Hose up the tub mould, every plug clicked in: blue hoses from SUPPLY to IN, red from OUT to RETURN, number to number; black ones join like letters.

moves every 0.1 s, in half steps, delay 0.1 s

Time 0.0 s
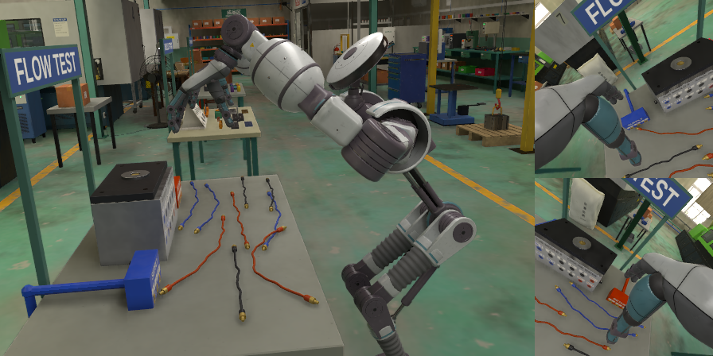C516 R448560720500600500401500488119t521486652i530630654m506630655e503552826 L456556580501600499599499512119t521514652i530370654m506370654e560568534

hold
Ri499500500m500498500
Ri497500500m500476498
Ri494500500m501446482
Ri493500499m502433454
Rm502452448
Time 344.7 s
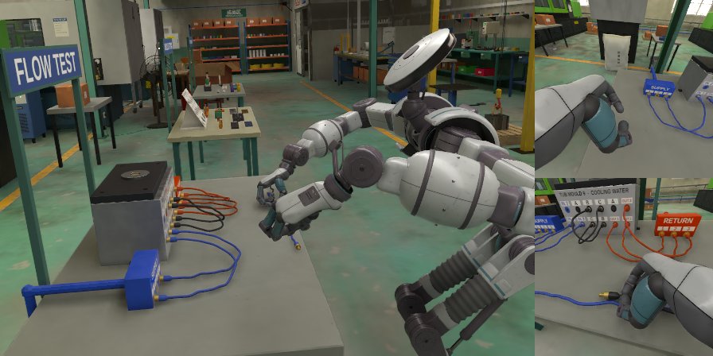C516 R498665713502583444400500497000t526545633i528565635m509554588e612593814 L505611515474583549589500546009t524463633i526420635m508446593e652596474

R497482499i503485491m500500496
R499466498m500500496
R500454500t501515492m500500496
R501448502t501516492m500500496
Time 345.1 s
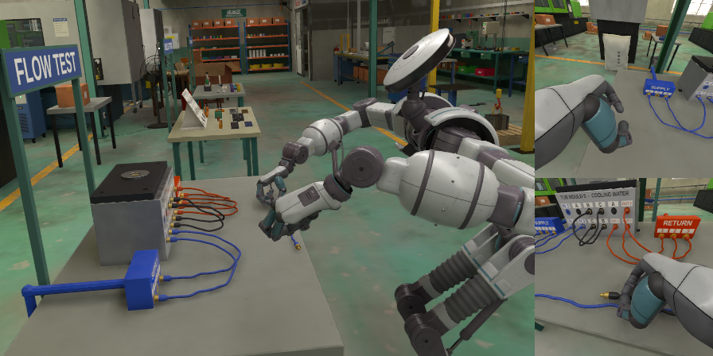C516 R498660713502583444400500496000t525546633i528565635m509554583e614591814 L505611515474583549589500546009t524463633i526420635m508446593e652596474

R500452500m500501497
R500464500
R499478498m500502499
R500490500i503484490
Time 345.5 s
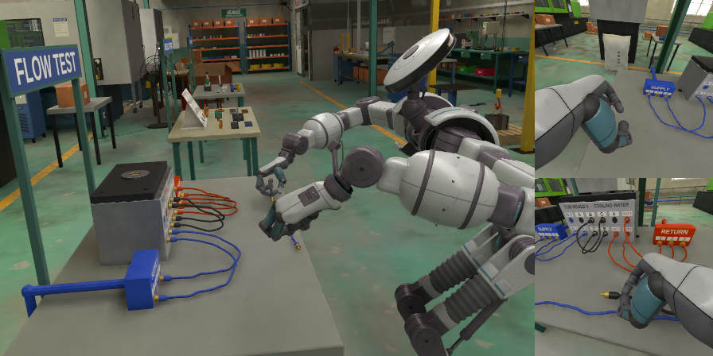C516 R498652713502583444400500497000t525546633i528565636m509555579e615590814 L505611515474583549589500546009t524463633i526420635m508446593e652596474

hold
R500500500
Rt501516491
Ri503484489
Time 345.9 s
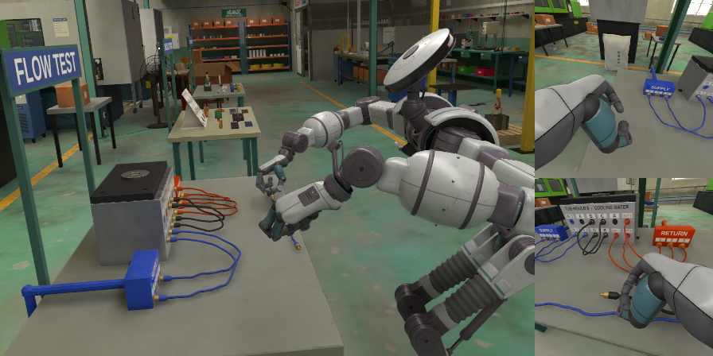C516 R498651713502583444400500497000t526546633i529565636m509556579e615590814 L505611515474583549589500546009t524463633i526420635m508446593e652596474

hold
hold
R496490495500504500500
R492478490499510498500
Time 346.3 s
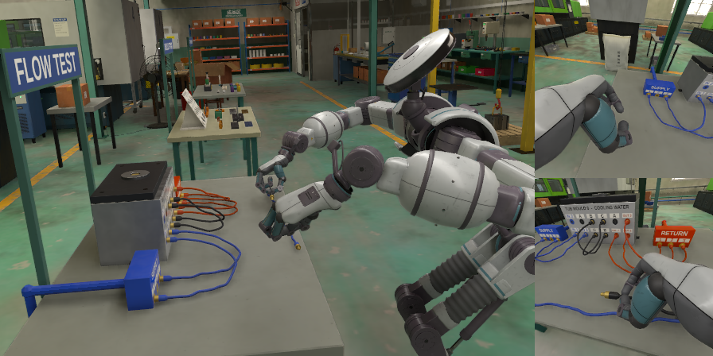C516 R498651713502583444400500497000t525546633i528565636m509556579e615590814 L505611515474583549589500546009t524463633i526420635m508446593e652596474

R489460478499520496500
R484446472498526494500
R479426463498534494500e461482492
R473418458498538494500e444476485
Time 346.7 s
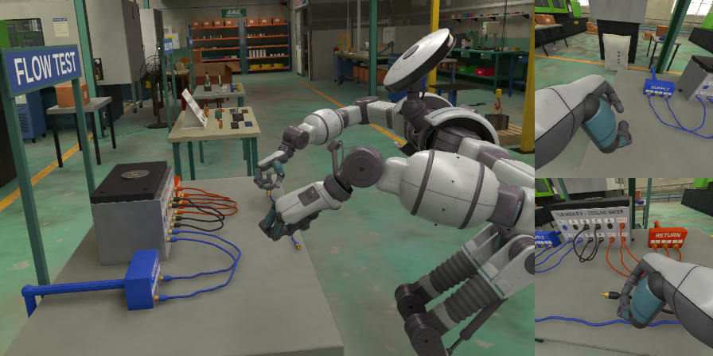C516 R495642709496582443401503511000t525546633i528565636m509556579e610588813 L505611515474583549589500546009t524463633i526420635m508446593e652596474

R471416451496542495500e430476479
R468426447496542493500
R465444440496542493500
R458458432496542495500
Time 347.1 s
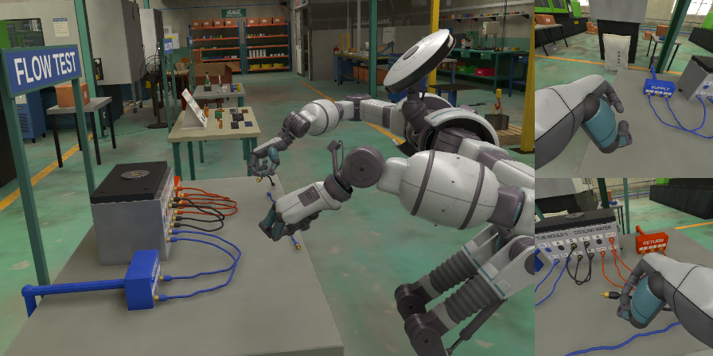C516 R489626699484581443408508538000t525546633i528565636m509556579e595584809 L505611515474583549589500546009t524463633i526420635m508446593e652596474

R453478421496542495500
R448492414494542496500e365486425
R447500410494542496500e363488411
R447502410494542496500e369488403
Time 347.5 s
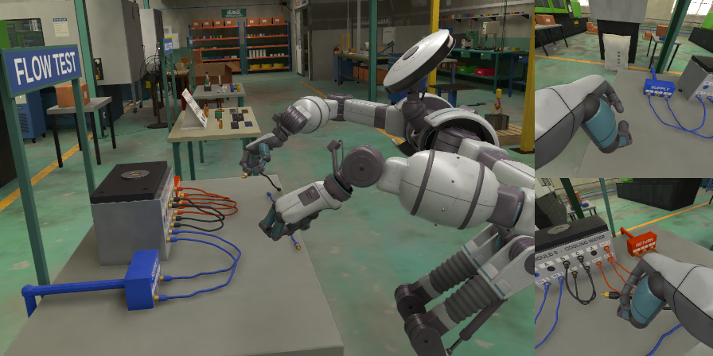C516 R479622684470579446423514562000t525546633i528565636m509556579e569581795 L505610515474583549589500546009t524463633i526420635m508446593e652596474

R447504410494542496500
R446502408493542498500
R446504408493542498500
R446502408494540500500
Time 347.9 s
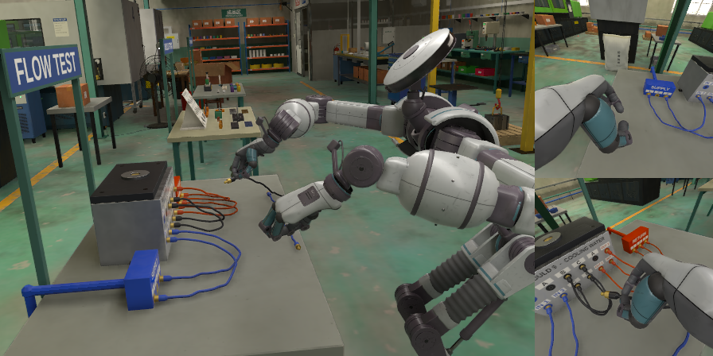C516 R468622667458577452444519581000t525546633i528565636m509556579e546581774 L505611515474583549589500546009t524463633i526420635m508446593e652595474

R447502410494540500500e410496370
R447504410494542500500
R447508410494542500500
R447514410494542500500e439492362
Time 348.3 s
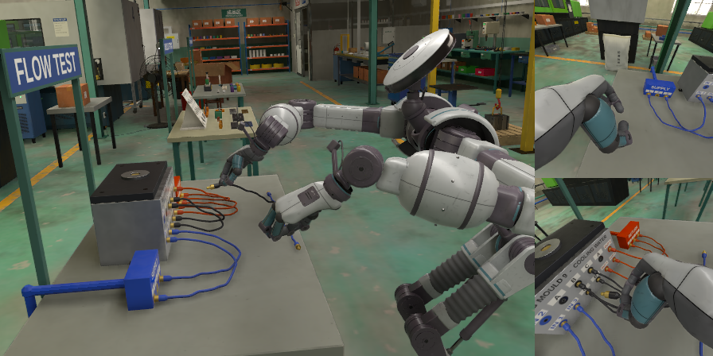C516 R456622649446575462469524592000t525546633i528565636m509556579e529581748 L505611515474583549589500546009t524463633i526420635m508446593e652596474

R446524419494538502500e453480370
R444528428495534504500e463494382
R444538445494526502500e475514405
R443544462496518501500e482530426
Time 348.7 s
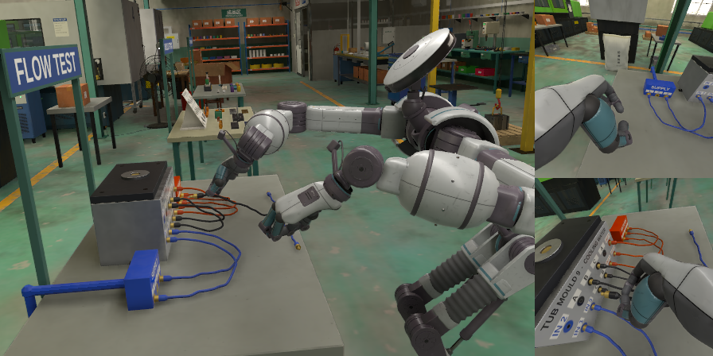C516 R445627634437573474493528596000t525546633i528565636m509556579e521581724 L505611515474583549589500546009t524463633i526420635m508446593e652596474

R446540482e491522453
R458540493
R468520498
R484514501
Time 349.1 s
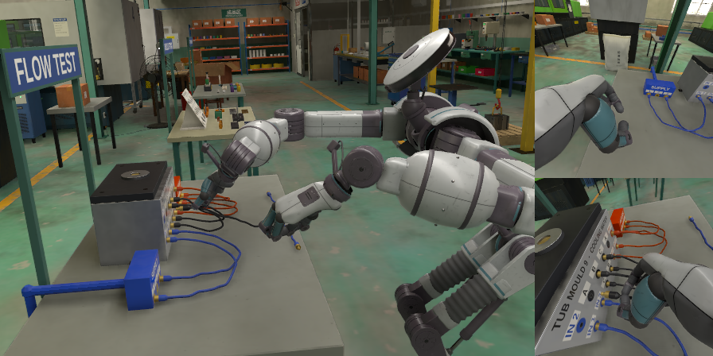C516 R436634630436573477499529596000t525546633i528565636m509556579e520584717 L505610515474583549589500546009t524463633i526420635m508446593e652595474

R492504501
hold
hold
hold
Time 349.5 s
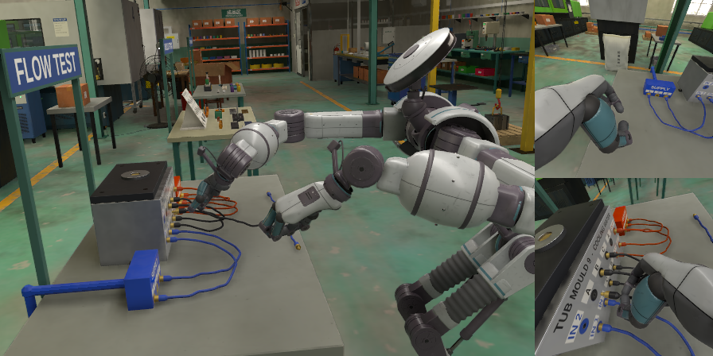C516 R433636630436573476498529596000t525546633i528565636m509556579e519585716 L505611515474583549589500546009t524463633i526420635m508446593e652595474

hold
hold
hold
R494500500499498503500
R487502498499496503500
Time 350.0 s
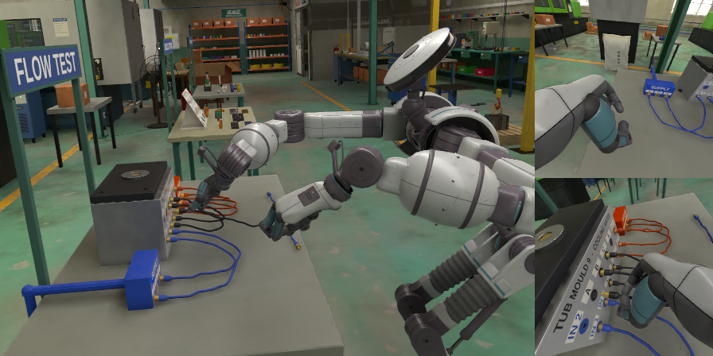C516 R433636630436572476497530595000t525546633i528565636m509556579e519585716 L505611515474583549589500546009t524463633i526420635m508446593e652595474

R482504497499494504500
R480504496499494504500
R482502497
R485500499
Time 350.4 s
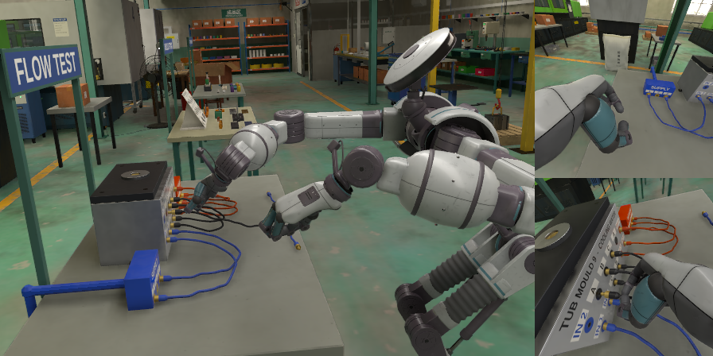C516 R429637629435571473493530595000t525546633i528565636m509556579e519585716 L505611515474583549589500546009t524463633i526420635m508446593e652595474

R489500499
R494500500
R496500499
hold
hold
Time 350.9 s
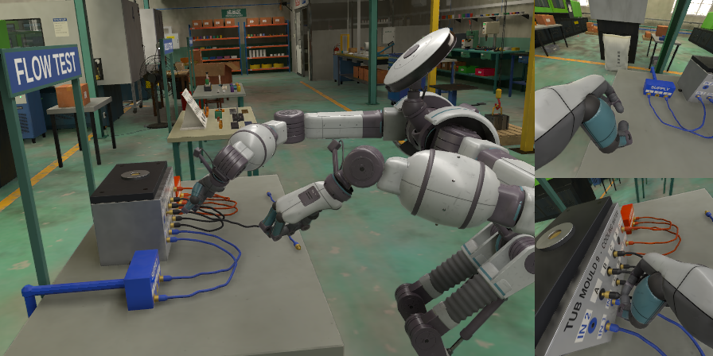C516 R428636629435571473493530595000t525546633i528565636m509556579e519585715 L505610515474583549589500546009t524463633i526420635m508446593e652595474

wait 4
R494500500
R489500499
R485500499
R482500497
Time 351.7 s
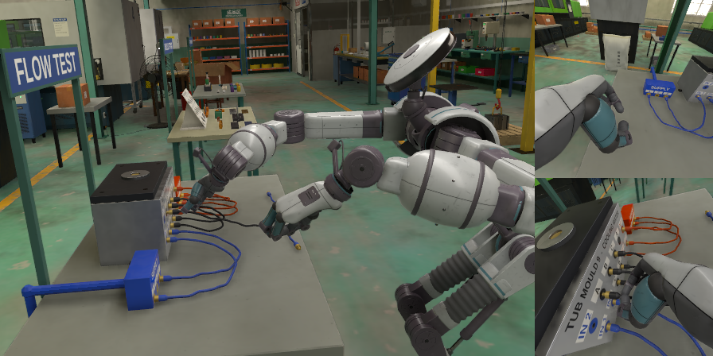C516 R428636629435571473493530595000t525546633i528565636m509556579e519585715 L505610515474583549589500546009t524463633i526420635m508446593e652595474

R478500499
R477500499
R477502501
R481504500
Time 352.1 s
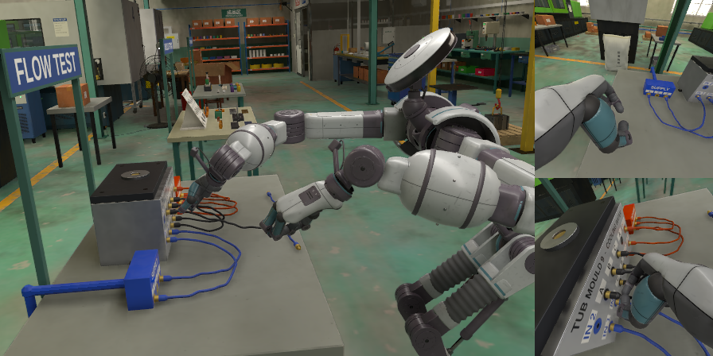C516 R425636628435571473493530595000t525546633i528565636m509556579e519585713 L505610515474583549589500546009t524463633i526420635m508446593e652595474

R482502502500500500500
hold
hold
hold
hold
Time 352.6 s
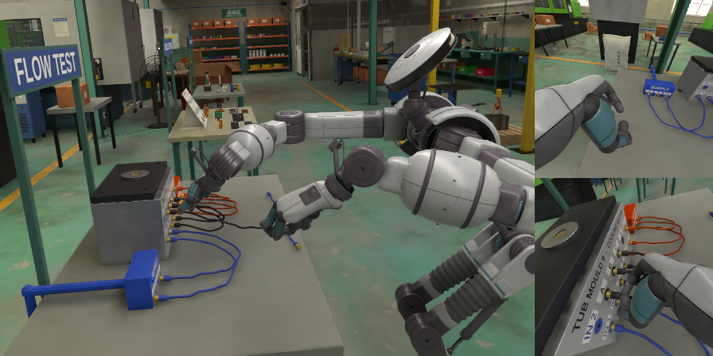C516 R425636628435571473493530595000t525546633i528565635m509556579e519586713 L506610515474583549589500546009t524463633i526420635m508446593e652595474

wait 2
R487502500
R494502502
R501502502
R503500503
R503500501
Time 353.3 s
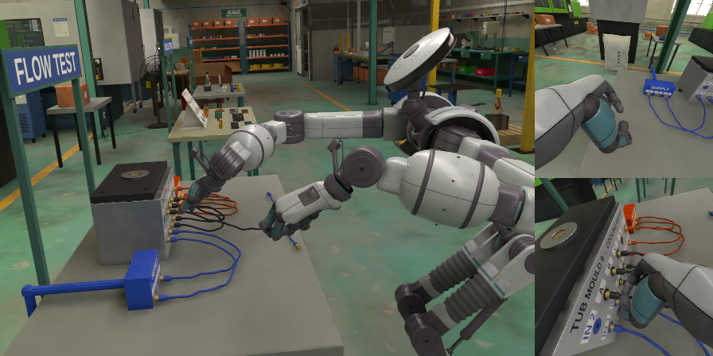C516 R426636629434571473493530595000t525546633i528565636m509556579e519585714 L505611515474583549589500546009t524463633i526420635m508446593e652595474

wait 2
Rt501513494i503487492m500500499
Rt500509496i502491495
Rt500508496i502492495
hold
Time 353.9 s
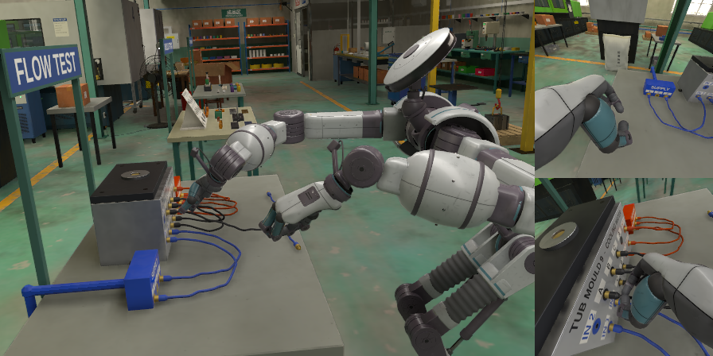C516 R426636629435571473493530595000t525546633i528565636m509556578e519585714 L505611515474583549589500546009t524463633i526420635m508446593e652595474

hold
hold
R498500501 L500504513500504500500t500502500i500499500
Rt499505497i500496496m500499503 L499508528500508500500t500506500i499495500
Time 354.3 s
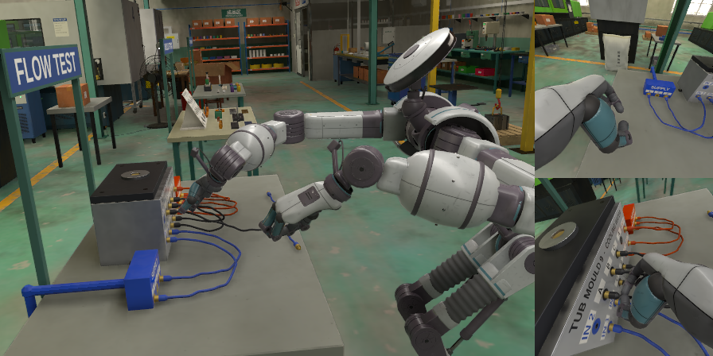C516 R426636629435571473493530595000t526546633i529565636m509556578e519585714 L505611515474583549589500546010t524463633i526420635m508446593e652595474

Rt499498499i499505499m500499507 L499516553500514500500t500506500i499494500e482498497
Rt499493500i498513500m500499513 L499522572500520500500e480500496
R505496503t499492500i498513500 L497528594500526500500e465494495
R511484507t499492501i498512500m500500507 L496528607500530500500e456486494
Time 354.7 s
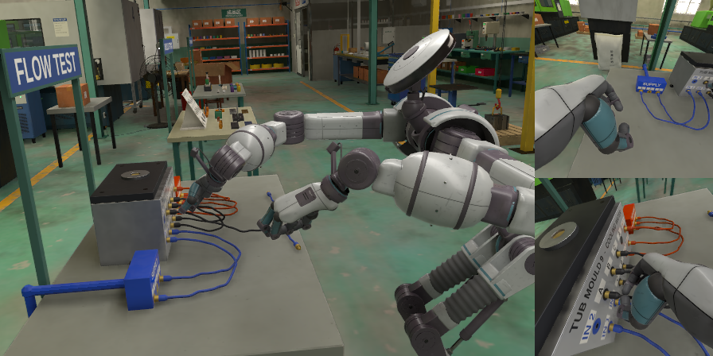C516 R426636629435571473493530595002t525542633i527573635m509554588e519586714 L505614527480583552593500536018t524469633i525415635m508446593e648594473

R527478516500496500500t500496501i499508500m500500503 L498536614499532498500e447486492
R539466527502492499500t500499500i499506500 L497532617500534500500e441488494
R554460543504488499500i499503500 L499534616502532499500
R564454553506482498500i500498500 L496530615503532501500
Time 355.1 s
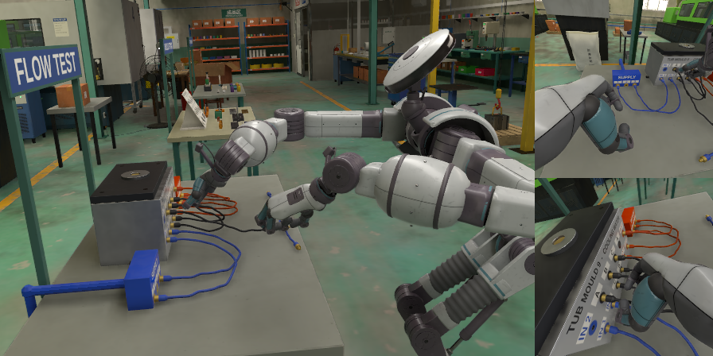C516 R432631632436571472490529595012t524537633i526583635m509554593e521581724 L505621550492583555599500514019t524469633i525414635m508446593e636591472

R573462566505476496500i500496500 L498536614500532500500
R571464575507472496500 L496532615500534500500
R571474586508472497500 L497534617500532500500
R570480589509470497500 L496532615502532499500
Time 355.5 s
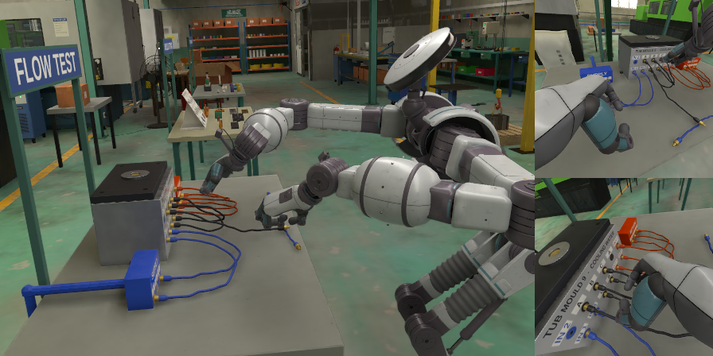C516 R446623645442573465475524594010t524537633i526580635m509554593e529576746 L505628573505583555600500492019t524469633i525414635m508446593e619587472

R568488591509470497500 L496534615502532499500
R567492594508470497500 L496532615500532500500
R566496596508470497500 L497534617500532500500
R566494596508470499500 L497532617500532500500e379488536
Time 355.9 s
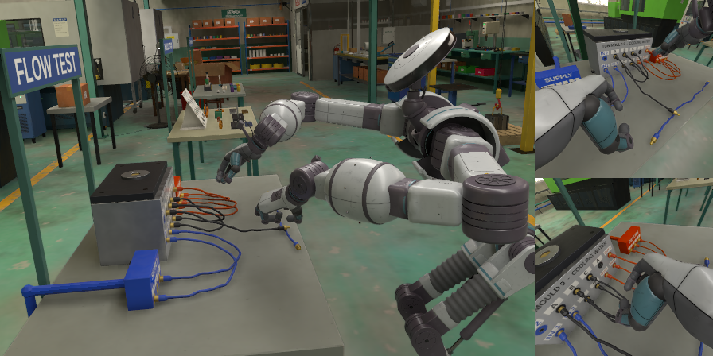C516 R460621663450576459456519588010t524537633i526580635m509554593e544575770 L505634596517583553595500470019t524469633i525414635m508446593e596584476

R565494594508470499500e602494611 L496534615500532500500e379486542
R567494594508470499500e612496608 L496532615500532500500e378486551
R567492594508470499500e621504603 L496534615500532500500
R567494594507470502500e628510594 L495536613501530502500
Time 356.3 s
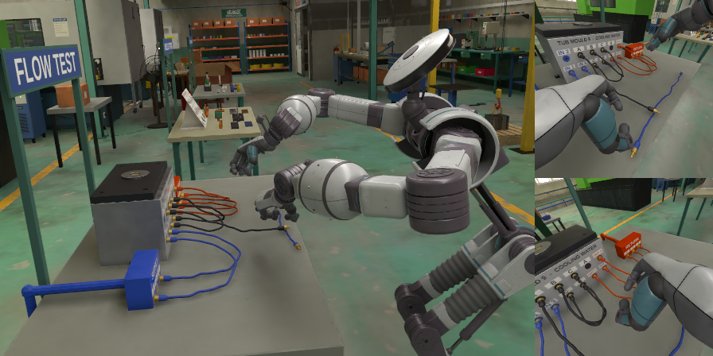C516 R474620682458578454439513578010t524537633i526580635m509554593e566574792 L505641620529583547586499449019t524469633i525414635m508446593e571582487

R565496594507470502500e637512587 L494538603503526501500
R565496594507472502500e642516579 L492544589502520499500
R566492592507472502500e648518571 L489542567500514500500
R566494592505470503500e656522562 L490540546500508500500
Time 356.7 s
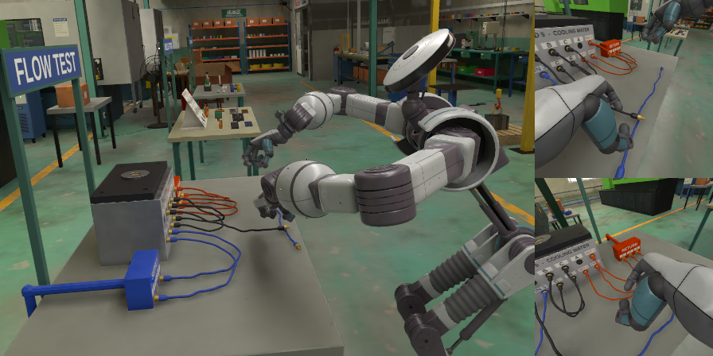C516 R487619701466581451425508565010t524537633i526580635m509554593e594577808 L504650640537583542576499435019t524469633i525414635m508446593e553584500

R567494594506470504500 L491526524
R564494592506470504500 L495516510
R559494584506474504500 L497506503
R551494570505478503500
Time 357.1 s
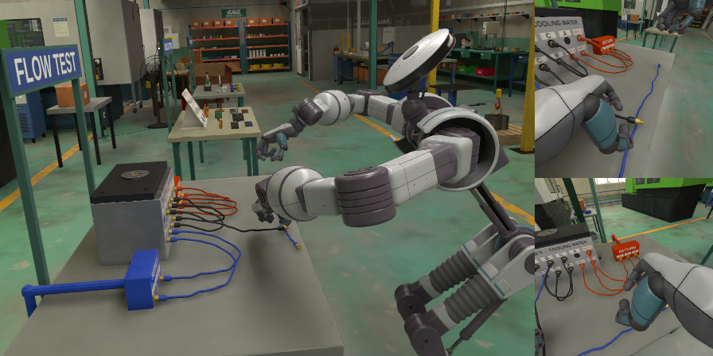C516 R501618719474582449413502549010t524537633i526580635m509554593e624583816 L503654645538583541574500433019t524469633i525414635m508446593e549586503

R536498551503484501500
R521498533503488501500
R509500516 L500500500
R504500505
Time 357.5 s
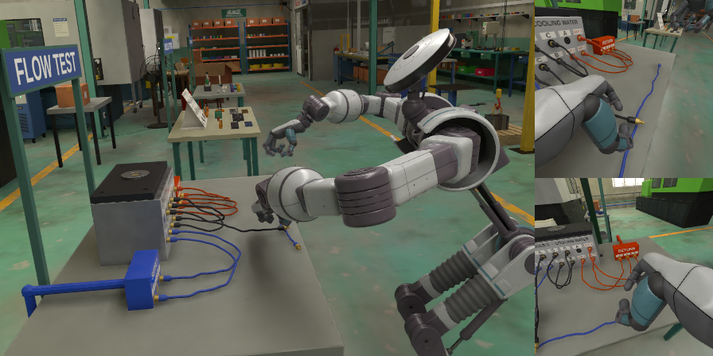C516 R508617729478583449408499539010t524537633i526580635m509554593e637585817 L502655645537583541574500433019t524469633i525414635m508446593e549586503

hold
hold
hold
L499508503
L496518508
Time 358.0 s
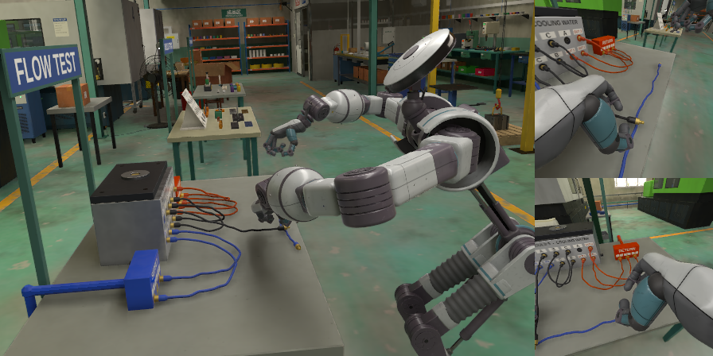C516 R508617729478583449408500539010t524537633i526580635m509554593e637585817 L502655645537583541574500433019t524469633i525414635m508446593e549586503

L492532515
L489538518
L489538518
L491532516501500502500
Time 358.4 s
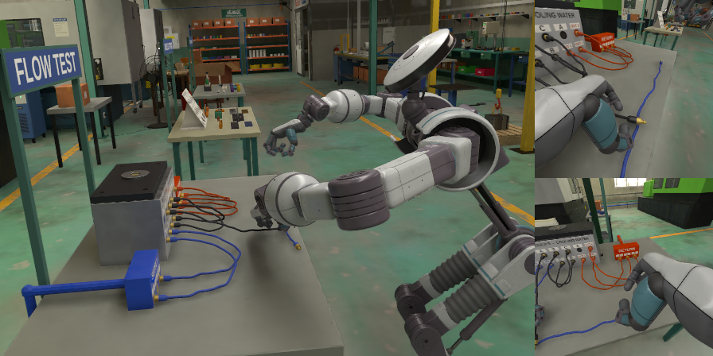C516 R508617729478583449408500539010t524537633i526580635m509554593e637585817 L501662648538583541574500433019t524469633i525414635m508446593e546589506

L493522511
L496512506
L499506503
hold
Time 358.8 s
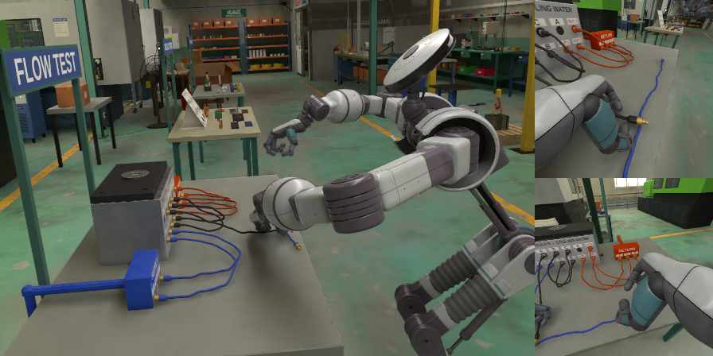C516 R508617729478583449408500539010t524537633i526580635m509554593e637585817 L500665650537583541574500433019t524469633i525414635m508446593e544591508

hold
L500500500
Lm501500501
Lt500497500i500503500
L500504500t500495500i500505500
hold
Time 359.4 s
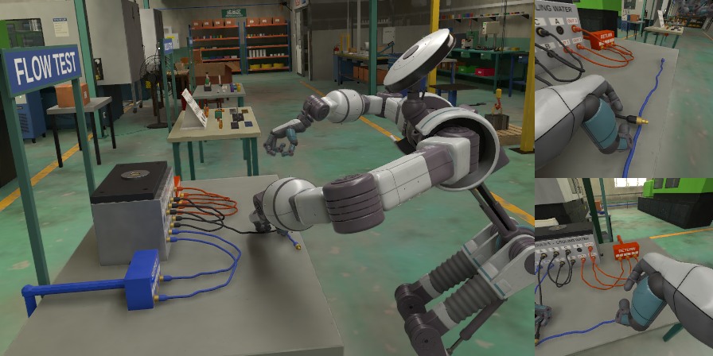C516 R508617729478583449408500539010t524537633i526580635m509554593e637585817 L500665650537583541574500433017t524467633i525416635m509446593e544591508

Li500505500
Li501505500m499500500
Lt500499500i501505500
Lt500498500i501505500
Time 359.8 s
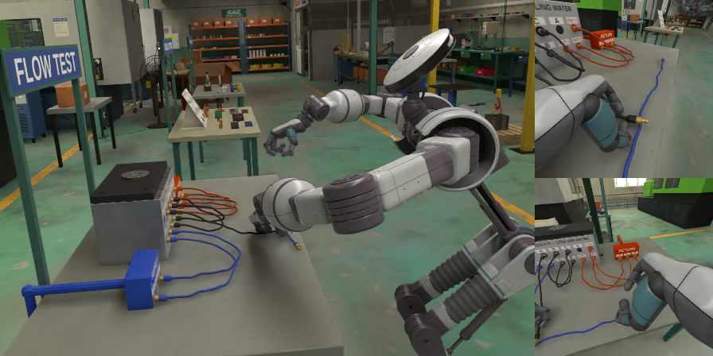C516 R508617729478583449408500539010t524537633i526580635m509554593e637585817 L500666650537583541574500433009t524464633i526422635m509446593e544591508

Lt500497500i500505500
Lt500497500i500505500
Lt500496500i500505500
Lt500496500i501505500
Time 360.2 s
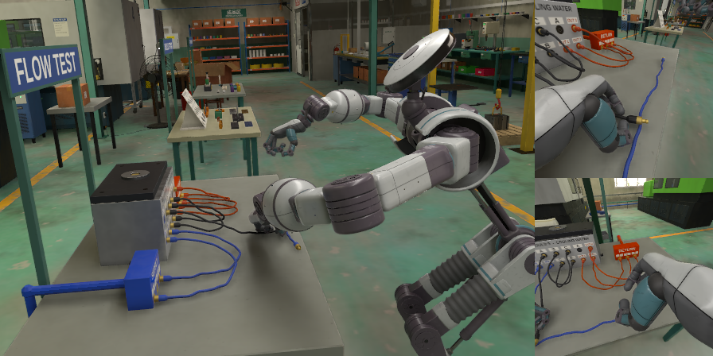C516 R508617729478583449408500539010t524537633i526580635m509554593e637585817 L500666650537583541574500433004t524461633i527428636m508446593e544591508

Lt500496500i501505500
Lt500496500i501506500
Lt500501500i500506499
Li500505499
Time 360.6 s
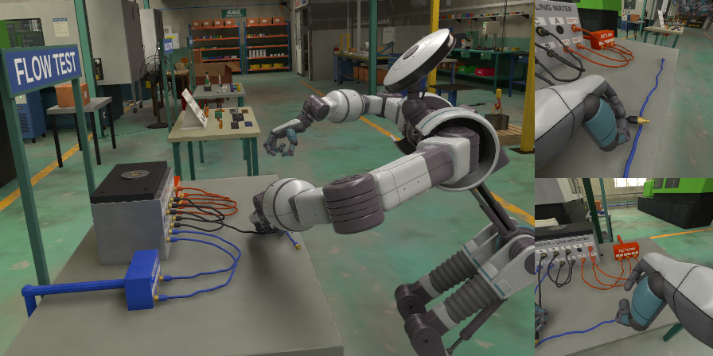C516 R508617729478583449408500539010t524537633i526580635m509554593e637585817 L500666650537583541574500433000t524456634i528433636m508446593e544591508

Lt501497499i501503498m500500499
Lt502490496i502508495m500500497
Lt502484493i503513492m501501496
Lt502483492i503515491m501500496
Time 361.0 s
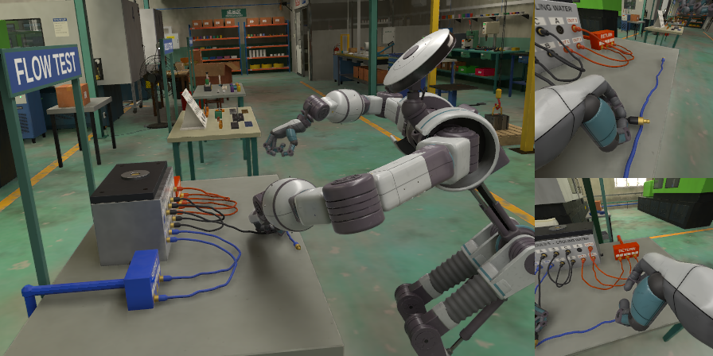C516 R508617729478583449408500539010t524537633i526580635m509554593e637585817 L500666650537583541574500433000t525456633i528435635m508446591e544591508

Lm500500496
L500496500m500500496
L500488500t502484492i503515490m500500496
L500472500m500500496
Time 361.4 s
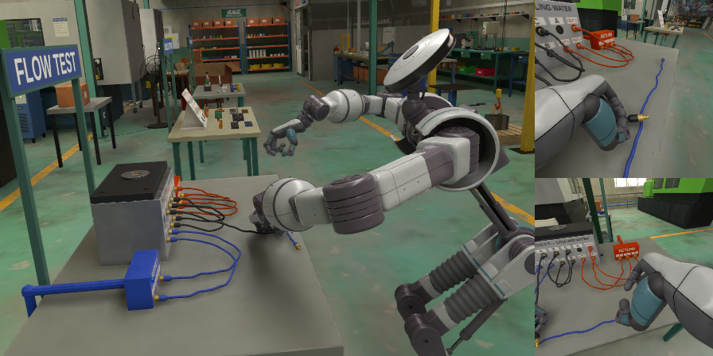C516 R508617729478583449408500539010t524537633i526580635m509554593e637585817 L500665650537583541574500433000t524455633i528435636m509446586e544591508

L500458500t502483491m500500496e503478497
L500450500m500500496e503472497
L500448500i503516489m500499497e503472497
L500458500m500499498
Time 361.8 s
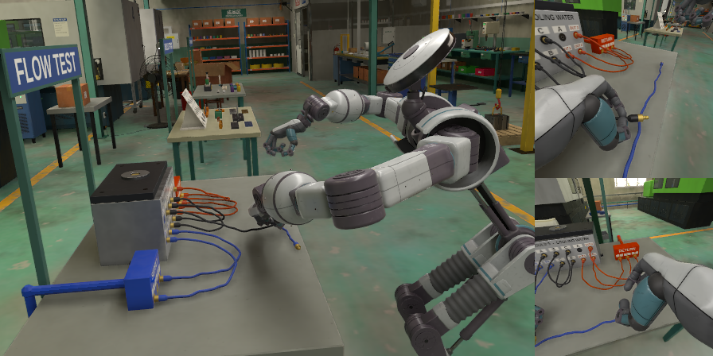C516 R508617729478583449408500539010t524537633i526580635m509554593e637585817 L500657650537583541574500433000t525454633i528435636m509446581e545586507

L500468500m500498498
L500484500
L500492500
hold
